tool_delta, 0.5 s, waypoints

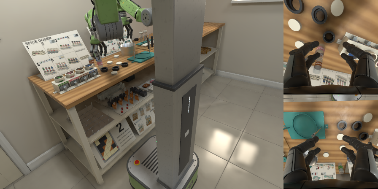R -149 281 1278, 0 100 0, -66 0 -75, 62, tips 18 -39 147, 18 39 147, -18 39 147, -18 -39 147. L -337 358 1143, -4 100 1, -40 0 -92, 61, tips 18 39 146, 18 -38 147, -18 -39 147, -18 39 147. Base. Camera 1333, -5 53 85, 100 9 0

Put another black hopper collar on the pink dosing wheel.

R490474472500499499501t500501500i500500500m500500500r500500500 L507494566501505536501t500500500i500499500m500499500r500501500 B500500500
